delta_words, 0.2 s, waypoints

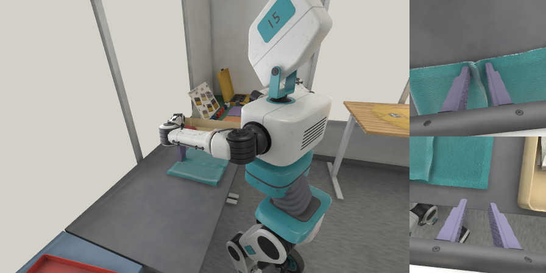R 177 544 971, -30 95 6, 39 6 92, 41. L -180 658 953, -3 100 -5, 41 6 91, 30. Base. Camera 676, -3 47 88, 100 6 0

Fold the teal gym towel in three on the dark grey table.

R right 1 up 1 away 1 tipaway 0 L left 3 up 1 near 7 tipaway 0 open 1 B500500500
